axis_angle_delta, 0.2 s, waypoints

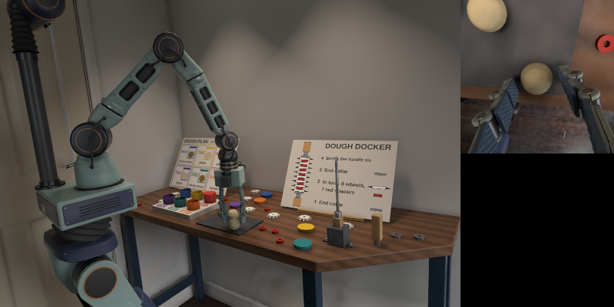R 416 -184 51, 1 0 -100, 50 -87 1, 56. Base. Camera -298 -1020 472, 65 74 -17, 74 -66 -8

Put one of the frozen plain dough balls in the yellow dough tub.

position: 0.0 0.1 -1.4; rotation: -0.41 -0.91 -0.03 0.1; gripper: 4.0
base: 0.0 0.0 0.0
